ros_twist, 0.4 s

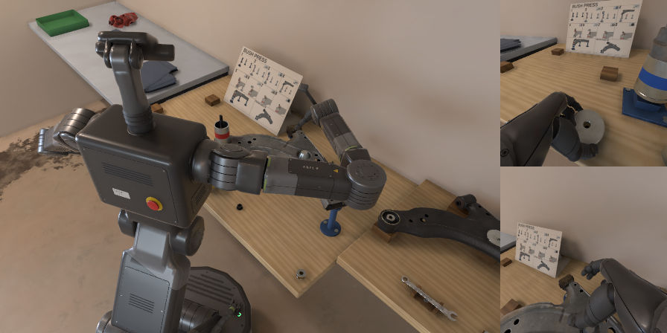R 499 -306 1052, 21 56 -80, 94 -35 0, 76, tips 15 1 125, 24 92 126, 6 92 125, -10 41 66, -21 39 59. L 388 165 769, 10 -55 -83, -98 -19 0, 43, tips 15 -7 124, 14 -86 125, 6 -44 68, -10 -40 60, -21 -39 54. Base. Camera -579 -514 1833, 68 27 -68, 36 -93 -1

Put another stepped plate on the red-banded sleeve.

right_twist: {linear: {x: 0.001, y: 0.000, z: -0.001}, angular: {x: 0.00, y: 0.00, z: 0.00}}
right_gripper: {position: 0.077}
right_thumb: {thumb_x: 0.000, thumb_y: 0.000, thumb_z: 0.000}
right_index: {index_x: 0.000, index_y: 0.000, index_z: 0.000}
right_middle: {middle_x: 0.000, middle_y: 0.000, middle_z: 0.000}
right_ring: {ring_x: 0.000, ring_y: 0.000, ring_z: 0.000}
right_little: {little_x: 0.000, little_y: 0.000, little_z: 0.000}
left_twist: {linear: {x: -0.001, y: 0.000, z: 0.040}, angular: {x: 0.00, y: 0.00, z: -0.01}}
left_gripper: {position: 0.028}
left_thumb: {thumb_x: 0.000, thumb_y: 0.000, thumb_z: 0.000}
left_index: {index_x: 0.000, index_y: 0.000, index_z: 0.000}
left_middle: {middle_x: 0.000, middle_y: 0.000, middle_z: -0.006}
left_ring: {ring_x: 0.000, ring_y: -0.002, ring_z: -0.003}
left_little: {little_x: -0.002, little_y: -0.002, little_z: -0.006}
cmd_vel: {linear: {x: 0.000, y: 0.000}, angular: {z: 0.000}}
